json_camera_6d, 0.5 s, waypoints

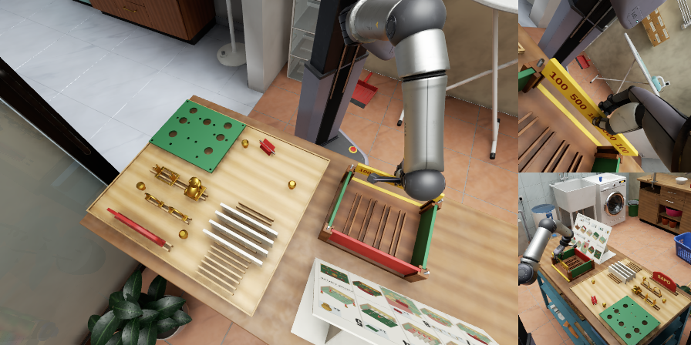R 374 21 698, 12 47 88, 47 -80 37, 3, tips 12 32 105, 20 47 105, 5 47 105, -9 35 47. Base. Camera 748, -3 -48 -88
{"arm": {"position": [0.374, 0.021, 0.698], "rotation": [-0.873, -0.372, 0.314, 0.474, -0.801, 0.366], "gripper": 0.003, "thumb": [0.012, 0.032, 0.105], "index": [0.020, 0.047, 0.105], "middle": [0.005, 0.047, 0.105], "ring": [-0.009, 0.035, 0.047]}, "base": [0.000, 0.000, 0.000]}

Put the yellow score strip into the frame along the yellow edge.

{"arm": {"position": [0.373, 0.023, 0.704], "rotation": [-0.873, -0.372, 0.314, 0.473, -0.801, 0.367], "gripper": 0.000, "thumb": [0.015, 0.049, 0.098], "index": [0.018, 0.038, 0.102], "middle": [0.005, 0.040, 0.102], "ring": [-0.009, 0.035, 0.047]}, "base": [0.000, 0.000, 0.000]}
